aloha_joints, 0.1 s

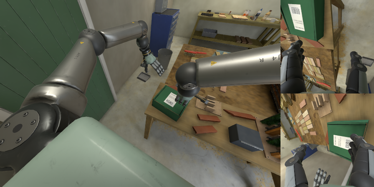R joints 123 1 -118 114 -73 -16 31, 562 -18 247, 65 -12 -75, -74 14 -66, 122, tips 0 -70 146, 23 69 147, 0 70 147, -23 69 147. L joints 99 36 -102 58 -72 28 19, 692 254 207, 10 -39 -92, 16 91 -37, 126, tips 0 76 145, 23 -74 147, 0 -74 147, -23 -74 147. Torso joints 729. Base. Camera 123 41 670, 54 32 -78, 50 -86 0
[1.722, 0.625, -1.777, 1.019, -1.258, 0.487, 0.335, 1.00, 0.000, 0.076, 0.145, 0.023, -0.074, 0.147, 0.000, -0.074, 0.147, -0.023, -0.074, 0.147, 2.155, 0.021, -2.065, 1.987, -1.271, -0.272, 0.536, 0.96, 0.000, -0.070, 0.146, 0.023, 0.069, 0.147, 0.000, 0.070, 0.147, -0.023, 0.069, 0.147, 0.729, 0.000, 0.000, 0.000]

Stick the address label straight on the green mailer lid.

[1.722, 0.624, -1.776, 1.020, -1.259, 0.486, 0.336, 1.00, 0.000, 0.076, 0.145, 0.023, -0.073, 0.147, 0.000, -0.075, 0.147, -0.023, -0.074, 0.147, 2.155, 0.020, -2.065, 1.987, -1.271, -0.272, 0.537, 1.00, 0.000, -0.073, 0.146, 0.023, 0.074, 0.147, 0.000, 0.073, 0.147, -0.023, 0.074, 0.147, 0.729, 0.000, 0.000, -0.001]
